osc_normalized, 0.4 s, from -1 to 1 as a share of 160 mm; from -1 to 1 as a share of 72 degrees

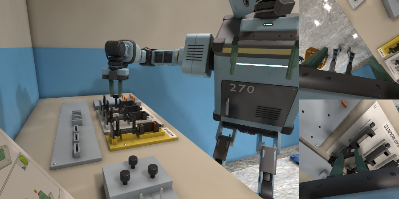R 296 -567 84, 1 0 -100, -34 94 -1, 27. L 432 -4 250, 0 0 -100, 0 -100 0, 110. Base. Camera 969 -13 300, -84 -47 -27, -49 87 2

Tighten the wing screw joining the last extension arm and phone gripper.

[0.000, 0.000, 0.000, 0.000, -0.001, 0.004, 0.23, 0.000, 0.000, 0.000, 0.000, 0.000, 0.000, -1.00, 0.000, 0.000, 0.000]
